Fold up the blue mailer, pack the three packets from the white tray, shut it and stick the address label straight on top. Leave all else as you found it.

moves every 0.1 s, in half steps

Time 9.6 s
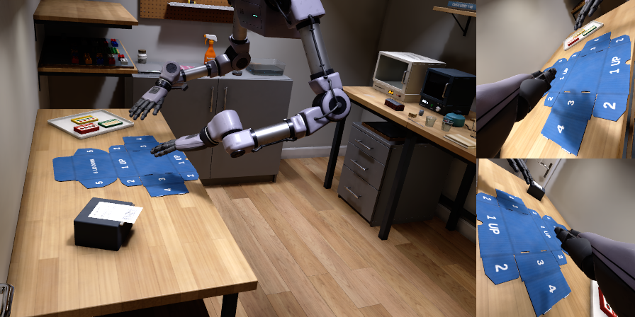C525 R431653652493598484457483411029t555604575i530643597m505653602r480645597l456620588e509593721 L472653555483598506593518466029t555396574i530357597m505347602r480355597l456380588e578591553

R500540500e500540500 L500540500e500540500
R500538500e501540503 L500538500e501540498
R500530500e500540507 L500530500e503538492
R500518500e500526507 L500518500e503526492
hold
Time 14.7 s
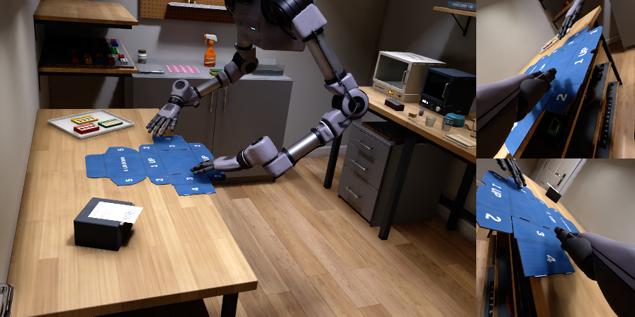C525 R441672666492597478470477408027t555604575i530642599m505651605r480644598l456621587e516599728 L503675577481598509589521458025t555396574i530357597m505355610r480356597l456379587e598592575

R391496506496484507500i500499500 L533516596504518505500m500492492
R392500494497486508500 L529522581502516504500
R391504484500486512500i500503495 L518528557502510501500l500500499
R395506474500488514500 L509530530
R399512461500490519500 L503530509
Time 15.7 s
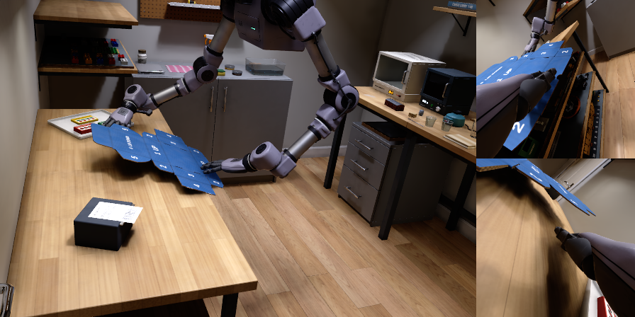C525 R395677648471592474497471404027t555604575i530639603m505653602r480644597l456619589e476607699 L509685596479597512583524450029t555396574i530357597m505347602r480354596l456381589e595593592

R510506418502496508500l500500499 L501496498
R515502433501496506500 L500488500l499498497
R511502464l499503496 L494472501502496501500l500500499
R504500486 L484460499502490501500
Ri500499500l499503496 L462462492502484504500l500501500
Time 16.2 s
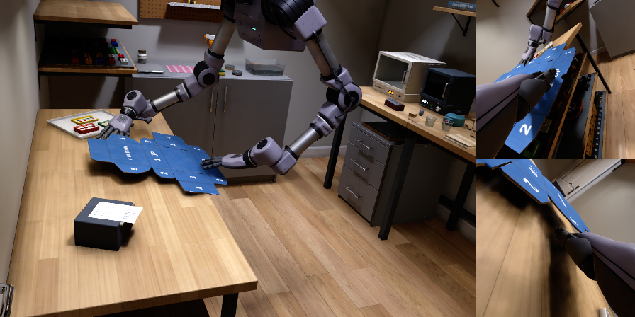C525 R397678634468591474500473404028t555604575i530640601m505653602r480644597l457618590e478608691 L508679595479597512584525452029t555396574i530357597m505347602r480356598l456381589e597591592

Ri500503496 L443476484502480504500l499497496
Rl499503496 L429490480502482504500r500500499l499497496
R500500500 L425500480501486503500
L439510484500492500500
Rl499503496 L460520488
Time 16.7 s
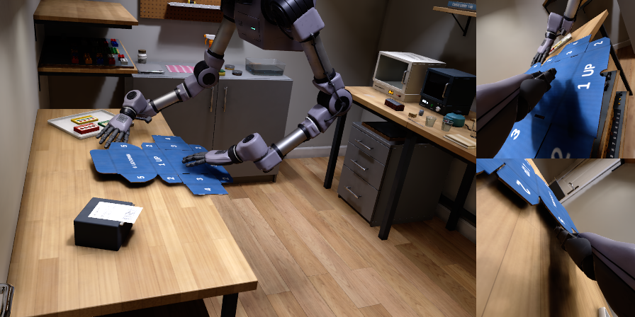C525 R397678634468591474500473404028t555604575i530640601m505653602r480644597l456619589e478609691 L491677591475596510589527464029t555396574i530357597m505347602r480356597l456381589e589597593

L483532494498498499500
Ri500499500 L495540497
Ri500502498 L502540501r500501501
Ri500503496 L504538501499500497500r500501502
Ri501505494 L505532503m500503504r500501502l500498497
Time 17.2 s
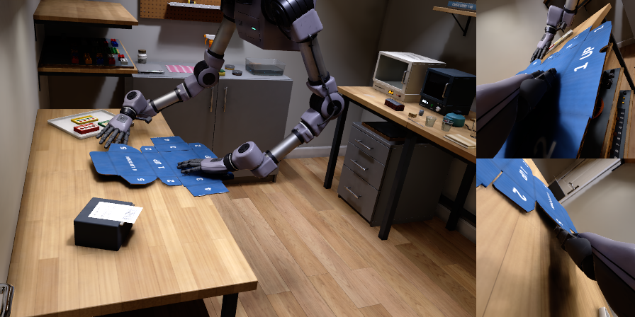C525 R397678634468591474500473404027t555604575i530639602m505653602r480644597l456620589e478608691 L489684590472595510589530465033t555396574i531353592m505342596r480352593l456378586e584600593

Ri501504495 Li500503504r500501502
Ri501504494 Li499506507m500507509r500504505l500500499
Ri501505493 Li499507508m500508510
Ri501505493 Li499507509m500507508r501505507l501503503
R499498502499494504500i501505492 L502520501498502484500i499507509m500507509r501506507l500500499
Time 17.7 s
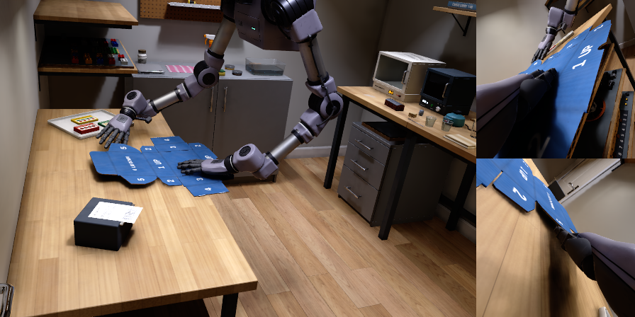C525 R397678634468591474500472404028t555604575i530641601m505653602r480644597l456620588e478608691 L488684590470595510588532466034t555396574i531353592m505342596r479352593l456378585e583600594

R495496504498490506500i501505492 L499520502498504484500i499508510m500508510r501507509l500500498
R494494506499488509500i501505492 L494522501498506484500i499507509m500508510r501508509l500500498
R495494504500490507500i501505491 L492522502498506484500i499508510m500510511l500499497
R501498498i501506490 L489522502497506483500m500510512r501508509l500499496
R507500490499498502500i501506489 L489522502495506482500m500511512l500498495
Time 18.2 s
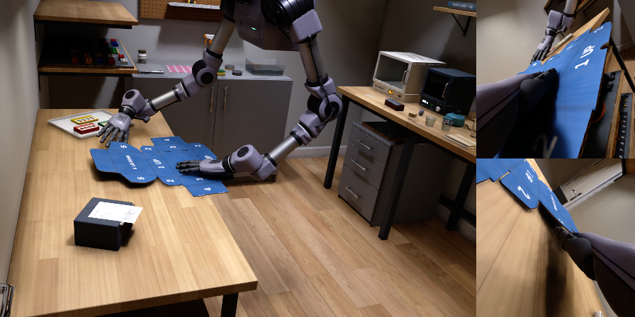C525 R396677634465589471508472404030t555604575i530644597m505654602r480644597l456620588e476608691 L487684589469594512587533463032t555396574i531354594m505343598r480353595l456377585e582601592

R510502480i501507488 L487522501495508482500m500512513l500499497
R514502475499500502500i501506488 L488522500495508482500m500513514l500501502
R509500475i500503495 L487524501495508482500i499508508r501508508l501503504
R506498476498500503500i500501497 L488524504495506482500m500513514l500502503
R507496474498496503500i500501497 L491524503495506482500i499508508m500514514r501509509l500500501
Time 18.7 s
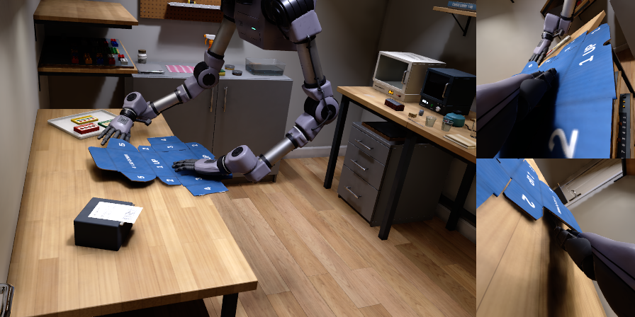C525 R398677629464588470508471405031t555604575i531648591m505653603r480644597l456620588e478609688 L483684589470594513585533458031t555396574i531355595m505344599r480354596l456379585e579603589

R511494472498494499500i500499500 Li499510510m500514514l500500501
R516488465495488492500i500499502 L499524504m500514514l500499500
R517484463493484488500i500499501m500501498 Lm500515515r501509509
R511488476494488491500i500500501 Li499510510r501509510
R505494492498496496500i500501499 Lm500516515
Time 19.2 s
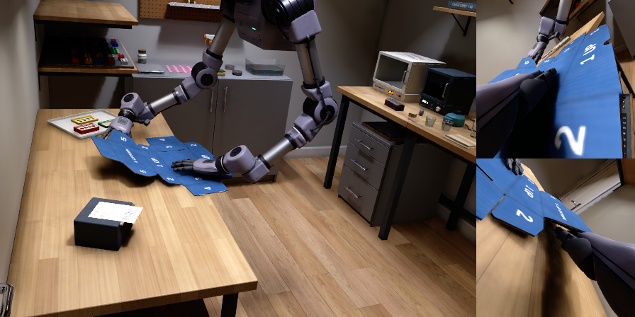C525 R402675620472589463515466407030t555604575i530645596m505653602r480644597l456620588e476608684 L482684589470594514584533457031t555396574i530356595m505345600r480355597l456377585e578604589

Ri500500499m500500501
Ri500498502m500499501 Li499510511m500516516
R498498499500498500500i500500499m500500501 L502526504i499511511m500516516
R499496483500490500500i500499500 L505526503m500517516
R500492467499482497500i500500499 L509524501i499512512m500518517
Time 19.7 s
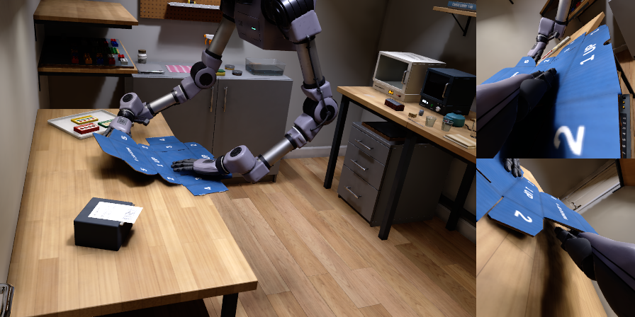C525 R402675619474589462517466408029t555604575i530642598m505654602r480644597l456620588e474608683 L482684589469594514584533457031t555396574i530356595m505345600r480354597l456377585e579604589

R511490462501478491500i500500499m500501499 Lr501510510
R522488469503478485500i500499500m500502498 L512526500m500518517
R536492481504478476500i500500501
R543494490504478472500i500501499 Lm500518516
R547498495507478471500i500501499l500499500 Li499511511
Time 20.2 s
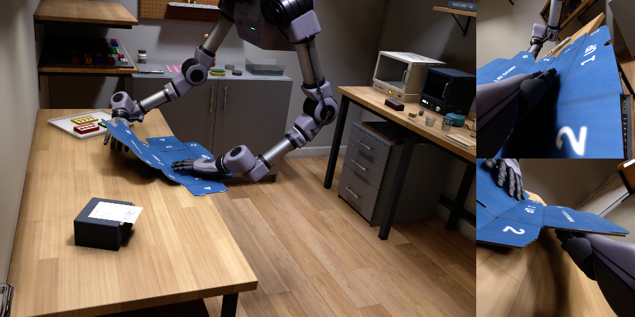C525 R409673612496592460530463412029t554604575i530641599m505654601r480644597l456620588e466604677 L482683589469594514584534457029t555396574i530357597m505346601r480356598l456377585e579604588

R549500501512478474500i500502498
R552500508512474482500t503499499i500501500 Lr501508508
R553502511508472491500i500501500l499504495
R537502510502480497500
R518502505501492498500t507498500 Lr501507507
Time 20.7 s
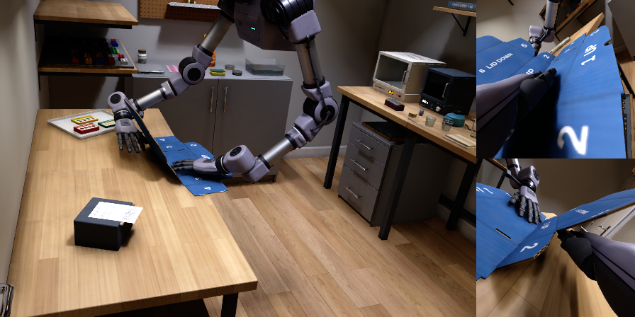C525 R421673613516594469543465417028t550606574i530643597m505654601r480644597l456619589e464603675 L482683589469594514583534456029t555396574i530357597m505347602r480356598l456377585e579604588

Rt508498500 Lm500518516
Rt508497500
Rt508497500 Li499510510
R501502503t509497500
R492502505499508502500 L507528500494504480500r501507506
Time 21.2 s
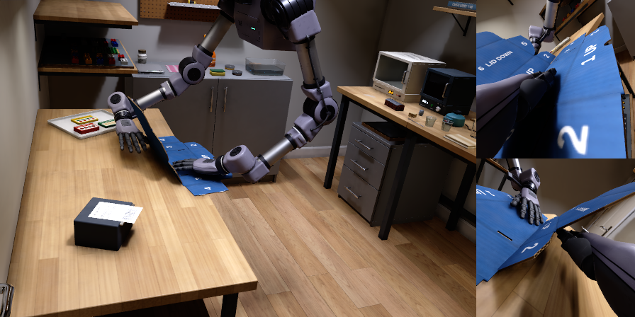C525 R421673613517594469543465416029t553605574i530643597m505654601r480644597l456620588e464603675 L482683589469594514583534456029t555396574i530357597m505346602r480356598l456377585e579604588

R482502510497518501500t509497500 L500526500494508480500
R477500514496524502500t506497500 L494524498493512481500r501506506
R470500516496526507500t506498500 L488524500495512482500r501508508
R466500519493528514500 L484526502493512481500r501507507
R464500522492528519500 L483526503493512481500r501506506
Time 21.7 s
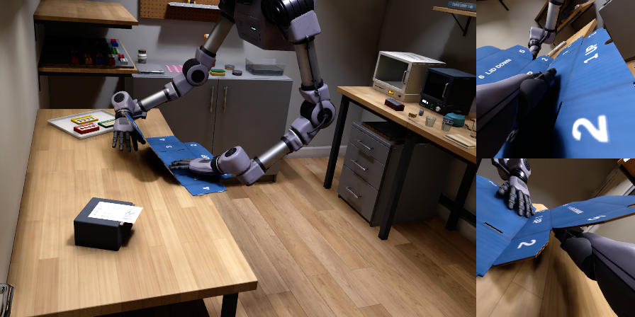C525 R415673615506593464526464411031t560602574i530643597m505654601r480644597l456620588e468605680 L479683587470594517579534449028t555396574i530358599m505348603r480358600l456377585e575606584

R466498523493526522500 L488526504493510481500i499508508
R467498521494522520500t500500499 L492526505493508481500m500516514
R471500522496520517500 L494526506491506480500i499507507m500515514r501505505
R474502521499518516500t501500500 L495524504490506482500r501504505
R482502517500512512500t498501501 L501510506m500515514
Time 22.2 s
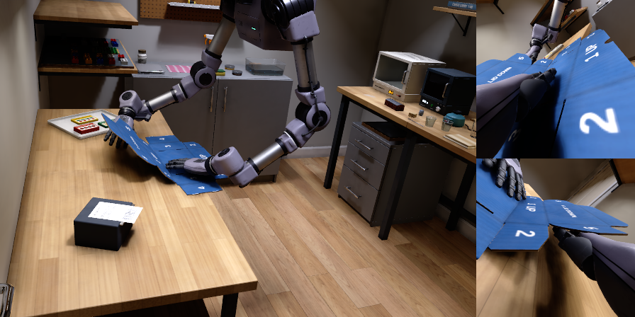C525 R407673620485591462514464408032t560602574i530643597m505654601r480644597l456620588e475608685 L476683587472594519576534444028t555396574i530358599m505348603r480358600l456377585e571607582

R492502509500506507500t496502501 L511494505i499507506m500514513r501503503
Rt495502500 L524484506492494483500i499506506
L541478507496484488500i499504504m500513511r500499499
Rt499500500 L553482511498474492500r500495496
Rt499500500 L552488512498470496500i501494494m500506505r500495495
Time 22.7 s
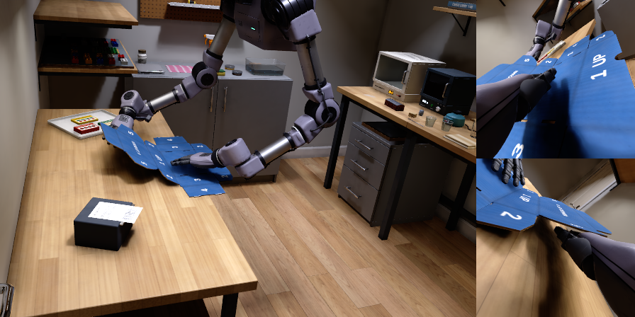C525 R406673621481591462513464407030t556604574i530643597m505654601r480644597l456620588e476609686 L483678588476596515583529452019t555396574i529365606m505359614r480358601l456377585e581603585

L545504512498472496500i501493493m500502502
R500500500 L537518510498480496500i501493493m500499499
L520532506m500498498
L509540504m500500499
Ri500501499 L502544501498500496500i500499499m500503503
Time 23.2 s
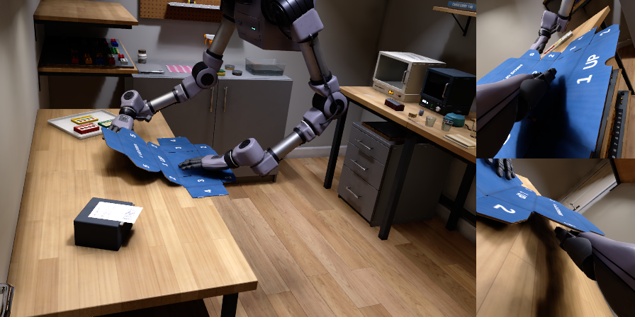C525 R406673621481591462513464407030t555604574i530643597m505654601r480644597l456620588e476608686 L490681590474596511589528464029t555396574i530357597m505348604r480355598l456377585e586599592

L499542502i500500499m500503503
L499534502i500503503
Rl500499500 Li500504504l501502502
Li500504504
Rl500499500 L501520503m500510511r501505506l500502501
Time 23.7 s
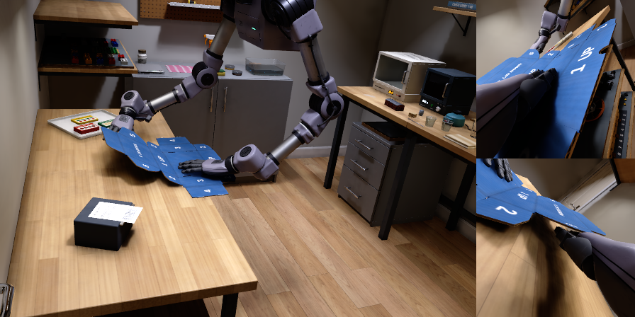C525 R406673621481591462513464407030t555604574i530644596m505654601r480644597l457618590e476608686 L489684590470595511588532464033t555396574i531353592m505342596r479352593l456377585e584600593

R501498498l499504495 Li499506508m500510512l500501500
R514496493501494496500 Li499507509r501506507
R531494485500488493500 Lm500511512r501506507l500499500
R542492480500484488500 Li499506507m500513514r501507508l500499499
R546496480502484487500 Li499506508m500513514l500501501
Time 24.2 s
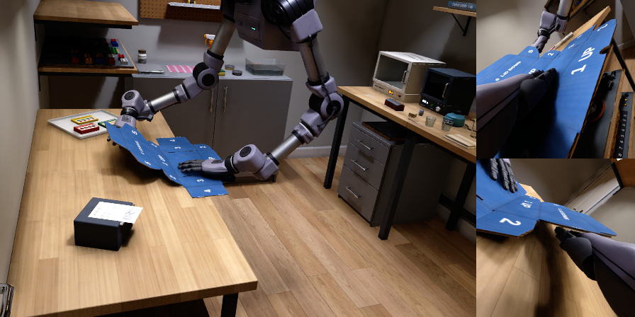C525 R412672618488591461518464409030t555604574i530644596m505654601r480644597l456620589e478609685 L489684590469595511588532464033t555396574i531354593m505343597r480353594l455376583e584600593

R544500483503482481500 Li499506508r501507508l500501500
R548504488506478476500t501500500 Li499508509m500513514r501507508l500500499
R548502496509472479500 Li499509509m500514515r501508509
R553500503509470487500t500501500 Li499509509m500514515r501508509
R559496512510474495500t502499500 Lm500515515r501508509
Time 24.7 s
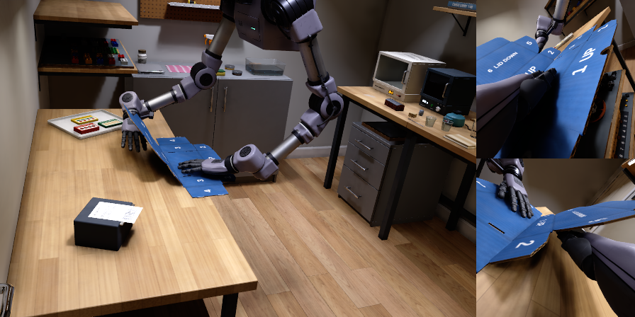C525 R425673616511594466532465412029t552605574i530644596m505654601r480644597l456620589e476608681 L489684590469594511587533464031t555396574i530356595m505345599r480354596l456379587e584600593

R561492520511484502500t503499500 Lm500516515
R558494528509496504500t509496500 Li499508509m500516515l500498497
R554502531508506503500t510496500 Lm500516515r501508508l500498496
R550510530505512503500t508497500 Li499508509m500516516
R545516529505514503500
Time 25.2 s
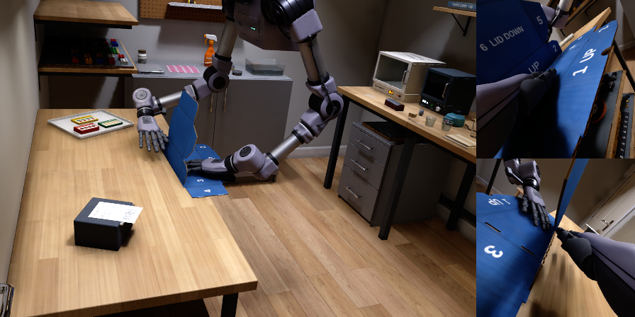C525 R439672622510596474533472410029t553605575i530644596m505654601r480644597l456620588e490612688 L488684590468594511587534464030t555396574i530356596m505346601r480355597l456379587e584600593

R537520524505514503500t506498500
R524518518505510503500t507497500 Li499509509
R502504508 Ll500498497
R478488497499500502500
R455482488496498502500
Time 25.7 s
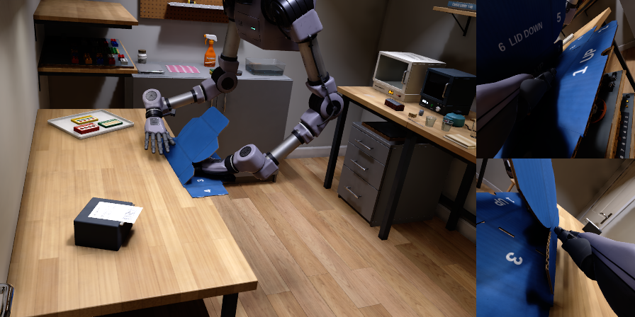C525 R442674626508597477527475407031t556603575i530644596m505654601r480644597l456620588e496612691 L488684590468594511587534464030t555396574i530356596m505346601r480356598l456379587e584600593

R441484481t504498499 Li499509509
R433494482t503499499 Lm500517515
R434504491502500501500t504499499
R439510506502502501500t503499500 Lm500517516
R445512522503506502500t497501501
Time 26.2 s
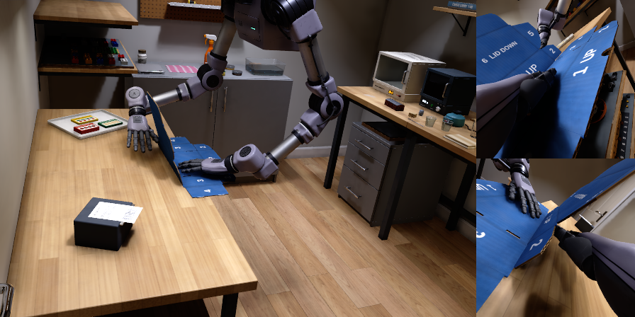C525 R426673623507597476527475407032t561602574i530644596m505654601r480644597l456620588e481610686 L488683590468594511587534464030t555396574i530357597m505346601r480356598l456379587e584600593

R449510545503508502500t495502501
R452506567502510501500t495502500 Li499509509
R462502580502512501500 Lm500518516
R469498587502514501500 L506528502r501506507
R481492588503514499500 L502528501
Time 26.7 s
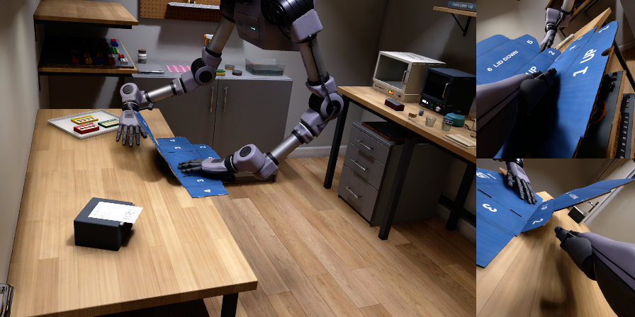C525 R415674640504597477518477404030t555604574i530644596m505654601r480644597l456620588e474607696 L488683590468594512587534464029t555396574i530357597m505346601r480356598l456379587e584600593

R491484590503514499500 L494528501496502481500
R508472594506520499500 L484528502494506480500r501506506
R524460599507524500500 L473528501493506481500
R545454589508524503500l500499500 L469528504493506481500r501506506
R564454570506520506500 L467526503495506482500i499509510m500519517r501507507l500498498
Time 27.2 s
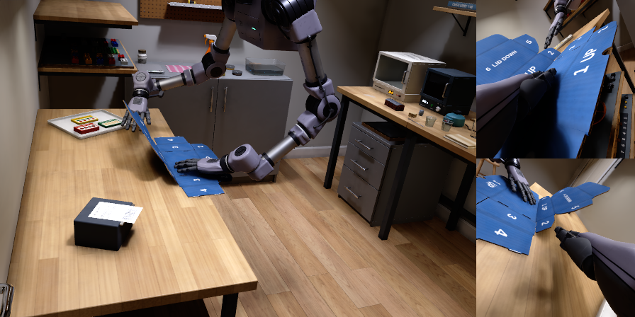C525 R418666664500598482501482402030t555604574i530644596m505654601r480644597l456620589e486603719 L484684590470594513586533462030t555396574i530356596m505345600r480355597l456379587e580602592

R584456536500510514500l500499500 L472516503r501507508
R599460505496502524500l499504495 L477504502i499510511m500520518
R607466479493496529500 L484486502i499509509m500520518r501507508l500498497
R610468467492492531500 L490470501494502484500i499508508m500519516r501506506
R613474459491490532500 L496462499494502484500i499504504m500516512r500501500
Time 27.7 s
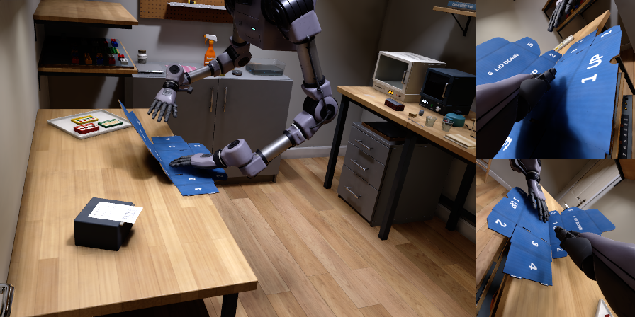C525 R443656665480596479502479402030t555604574i530644596m505654601r480644597l456619589e513592737 L480679591472595513586531460020t555396574i529365605m505357612r481362604l456378586e579603591

R613484459491490532500 L498460496493504488500i500496496m500512509r500496495l500499499
R617494467491492532500 L495456492493510493500i501495494m500505504r499494493
R615504477492492531500 L492454490492516497500i501494494m500489492
R613516488492494531500 L488454490488524500500i501495495m500483487r500497498l500499498
R614530493492494531500 L488456490486532500500m500486488
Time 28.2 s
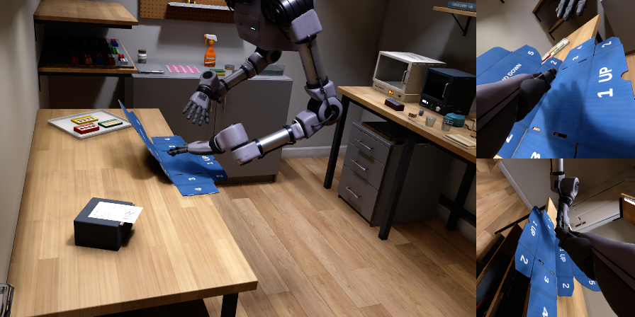C525 R472654657456585470516475405030t555604574i530644596m505654601r480644597l456620589e547584730 L478668589477597508582524448024t555396574i530358599m505357612r480355597l456377585e581603585

R608542496494494527500 L488458490486536500500i500499498m500491491
R594552495495494526500 L486460488484536499500m500495494l500499499
R578562491495494526500 L486464488483536501500
R566572486495496523500 L486466488484538502500
R554584480496496521500 L489466488484538502500m500499499l500498498
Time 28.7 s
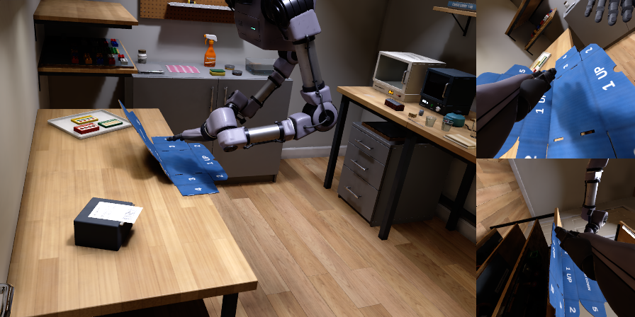C525 R495668655439571464525474407030t555604574i530644596m505654601r480644597l456620588e565580709 L475657586478597500560514421029t555396574i530357597m505347602r480355598l456377585e575606576

R539588477497496519500 L488466490484536502500
R520560484498496513500 L488470492486530500500
R508526495 L490474493488526500500
L495484497493516500500
hold
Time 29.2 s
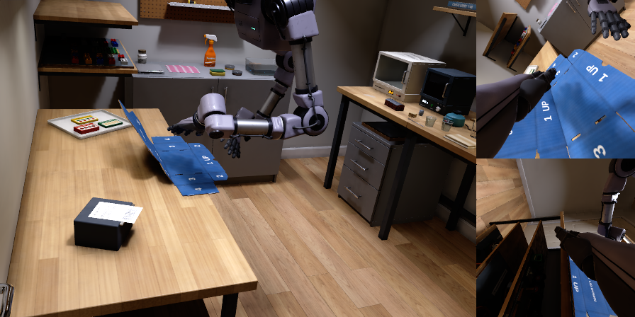C525 R500680652433564461530475408030t555604574i530644596m505654601r480644597l456620588e562586702 L473650584476597495538504408029t555396574i530357597m505346601r480355598l456377584e568608572

hold
hold
Lr500498497
Lt510507504i499504506m500502503r500499498
Lt523532520i498515516m500513512r502523517l502509508
Lt515561538i497524521m500526519r507572519l509543520
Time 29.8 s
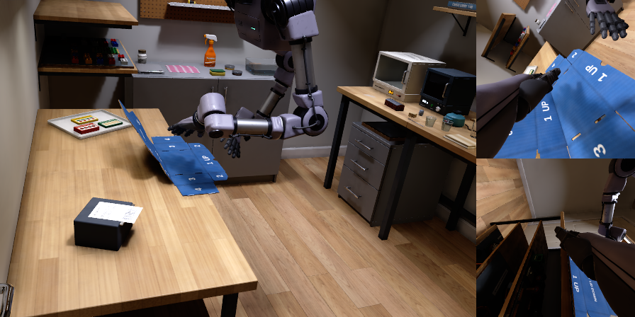C525 R500680652434564461530475408030t555604574i530644596m505654601r480644597l456620588e562586702 L473650583476597494538504408034t567406580i530362604m505351607r481361604l456379587e568609572

Lt481584544i497531520m500537518r509598484l516576500
Lt443584530i498520511m500533511r505571452l514569469
Lt450553512i499511505r502528452l507537460
Lt468526499i500502501
Lt487511497
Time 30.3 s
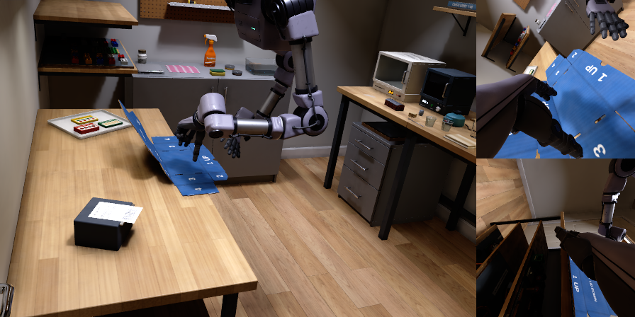C525 R500680652434564461530475408030t555604574i530644596m505654601r480644597l456620588e562586702 L473650583476597494538504408096t522507625i526395624m505393625r489459568l473462565e568609572

Ri500499500m500500499 Lt493505498l500500495
Rt510493504i499495506m500499501r500499502 Lt497503499r500500499
Rt523468520i498484516m500487511r502478517l501494505
Rt514439538i497475521m500471518r507426518l509460517
Rt480417545i496469521m500464518r508403482l515427499
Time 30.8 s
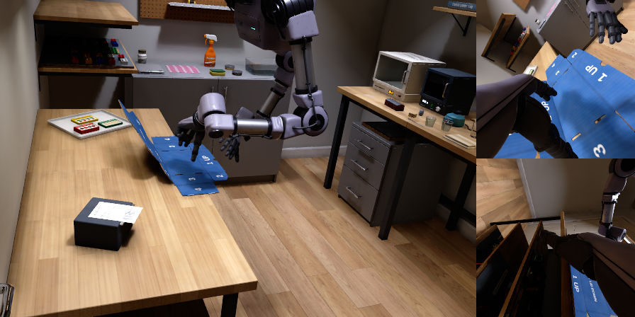C525 R500680652434564461530475408044t576574594i528628612m505638615r483611618l459607600e562586702 L473650583476597494538504408096t515513623i526395624m505394625r489460566l473462560e568609572

Rt441417530m500469510r506428453l514430464
Rt450445511i499488505r502473454l507463458
Rt469472499r500496479
Rt488489497i500499501m500498500r500500493l500499493
Rl500500495
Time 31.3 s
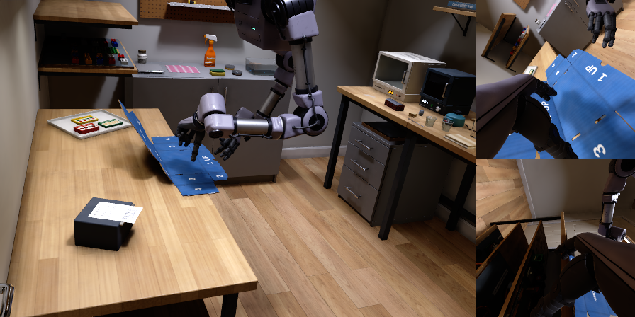C525 R500680652434564461530475408096t518490624i526606624m505607625r489540568l473537563e562586702 L473650583476597494538504408096t515513623i526395624m505394625r489460566l473462560e568609572

Rt497498499
R496502499t499502500i500498501m500498500r500500499 L497504501t500498501i500502501m500502500
R476512494501498503500t499504501i500496501 L489518510501500498500t500497501
R452522490498496506500 L480536520t500491502i500504501m500505500r500500498l500500498
R434522483496498507500t500502501i500499500 L473548527501502498500t500499501m500502500r500501500l500500499
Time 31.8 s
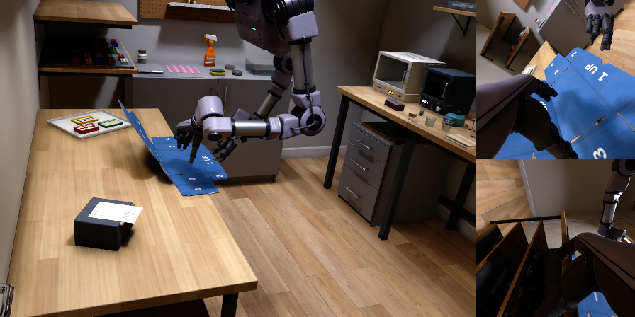C525 R495682650433562460532476408096t515491624i525599626m505605625r489540566l473537559e559590701 L471654585477597495538504408096t516508624i526397625m505396625r489460566l473462559e565609575

R434516481497500505500t500502501m500498500 L471552529498504499500t499498500i500503500m500504500r500500501l500500501
R448508481495504504500i500503499m500499500 L474548526t499497500i500501500m500502500r500500501l500500501
R465502487t500507501m500497500 L477540524498502499500t500488502i500504501m500505500r500499498l500500499
R486500493t500501500i500505499m500499500 L486526515t500498500i500502500m500502500r500500499l500500499
Ri500504499 L494516506t500498500i500502500m500502500
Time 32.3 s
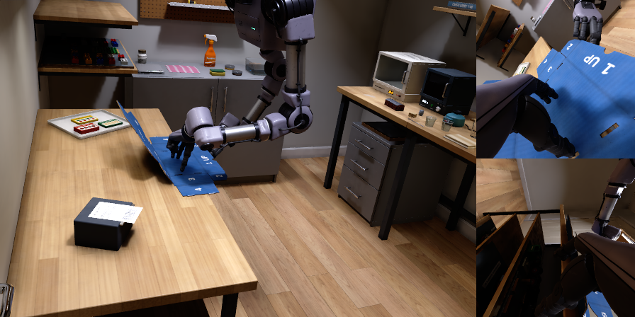C525 R483684647430559459531474409089t515496625i525599627m505602625r489540566l473537559e551596699 L465665592478597494536503407083t515500626i525403626m505402625r489459565l473462559e558611584

R501500498500502500500t500506501i500499500m500495500r500500499l500501499 L498516503t500491500i500505500m500505500r500500499l500500499
R500496500t500514502i500494501m500492500r500500497l500500497 L499524504t500502499i500500499m500501500r500500501l500500501
R503482499501500498500t501521502i499491502m500489501 L498524506t500505499
R504466501503500495500t500513500i500494501m500493500r500500497l500500498 L499526504t500507499
R507448497501504491500t500507499i500496500m500496500r500500497l500500498 L501526498t500506500i500499500
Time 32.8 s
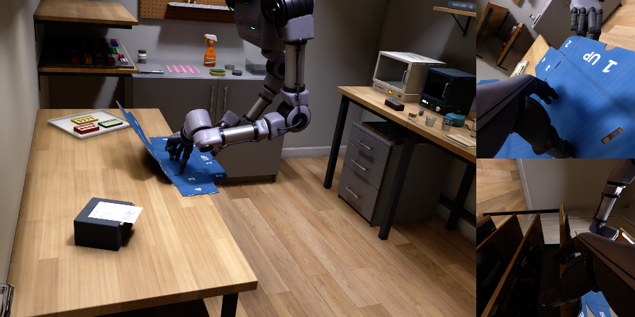C525 R484681647431561460530474408063t516514627i525593628m505591626r489540563l473537556e554594700 L464668593478597494537502407083t515502624i525404625m505403625r489460566l473462559e557611586

R502436494498508492500t500501499i500498499m500498500r500500497l500500498
R492432487498508492500t500484498i500503498m500505500r500500504l500500504 L503526495503502499500t501505499
R479436481499510490500m500507499 Lt501505499i500498500
R463448476501510484500m500509499
R452458471501510479500m500508499 Li500497500
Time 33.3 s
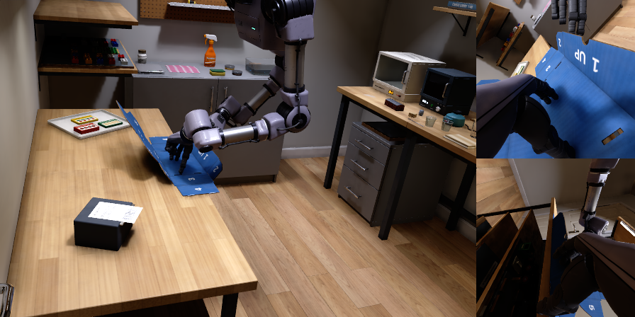C525 R480666644435568467520473406077t515500624i525594626m505591625r489540565l473537559e561588701 L464668593478597494537503407085t514503625i525404625m505403625r489460566l473462560e556611585

R448466473504508483500m500507500r500500501 Lt502504499i500497500
R449472479506506487500m500508500 Lt502504499i500496500
R452480483506504487500m500508500
R450486482508504488500 Li500496499
R454498479510504488500
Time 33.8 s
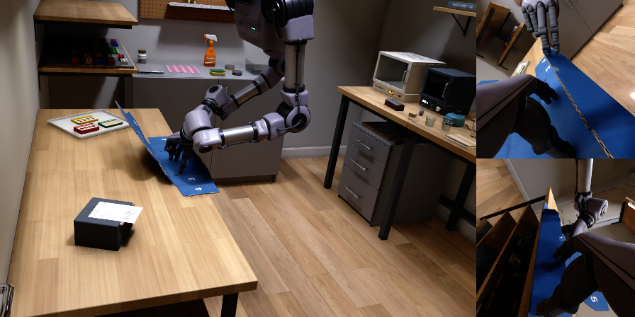C525 R468660639443578474512476404082t515499624i525594626m505598625r489540566l473537560e555593703 L463668593478597494537503407085t515503624i525404626m505403625r489460566l473462560e556611585

R464508482512504486500t500499500i500502500m500504500 Lt501505499i500495499
R487504494508504488500
R513496513503500492500t500498500i500502500
R534496532501496496500m500501501 Lt501501500i500496499
R542500546501492496500m500499501
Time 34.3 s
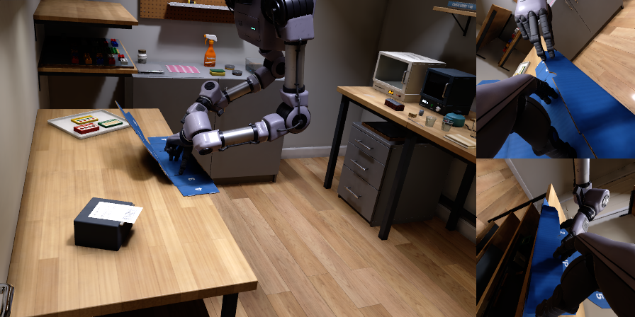C525 R467659639449583478510480402088t515497624i525597626m505603625r489540566l473537560e551594707 L463668592477597496536505407089t515506624i525402625m505403625r489460566l473462560e556611584

R536510555503492495500m500496501 Lt501500501
R524520561506490494500m500496500 Li500497500
R510526566510490492500m500496500 Lt501499501
R500526569512490489500m500497500 Lt501499500i500497500
R492520567512492489500 Lt500497501i500501500m500501500
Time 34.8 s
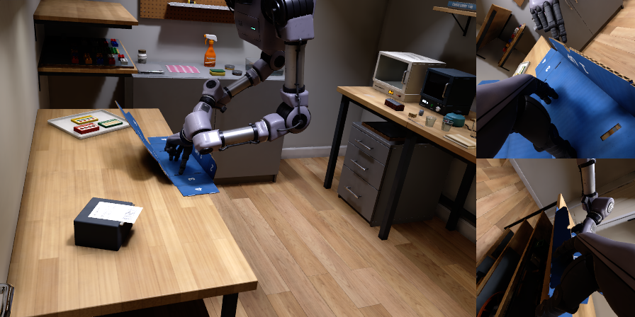C525 R472664654457588479517485403085t515497624i525597626m505597625r489540566l473537560e547589723 L463668592477597496537505407088t515506625i525402626m505403625r489460566l473462560e557611584

R490516563510492488500 Lt500492501i500504500m500504500r500500498l500500498
R494508539 Lt500486502i500507501m500507500r500500497
Lt501485502r500500497l500500497
R503502502501500498500 Lt501487502m500502500r500500497
Lt501491501i500505501m500498500r500500497l500500498
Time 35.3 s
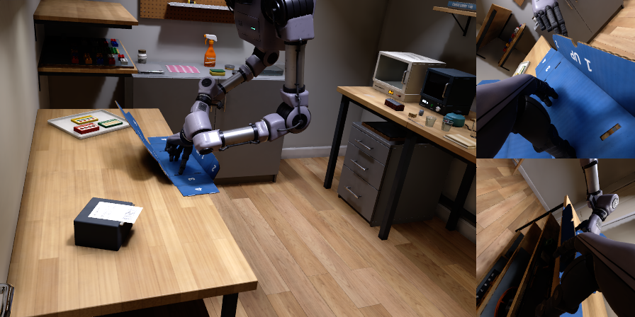C525 R471666662463591481520488403085t515497624i525597626m505597625r489540566l473537560e540587731 L463668592477597496537505407083t514504625i525402626m505409625r489460562l473462556e557611584

Lt501494500i500504500m500497500r500500497l500500498
Lt501495500m500496500l500500498
Lt501496501i500503501r500499499l500499499
R502500504 Li500502501m500498500r500499501l500499500
Lt501496501m500498500r500500502l500500501
